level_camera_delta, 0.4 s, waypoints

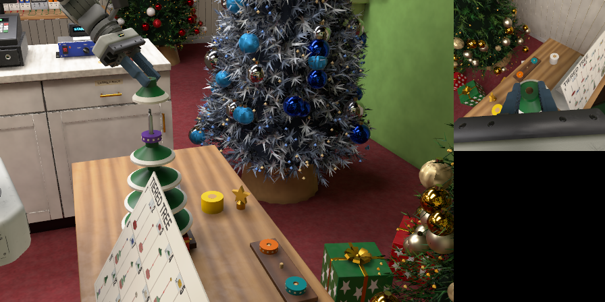R -169 277 993, 69 65 -33, -44 1 -90, 28. Camera 1429, 0 41 91, 100 0 0

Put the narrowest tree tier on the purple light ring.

R496515494500500500472
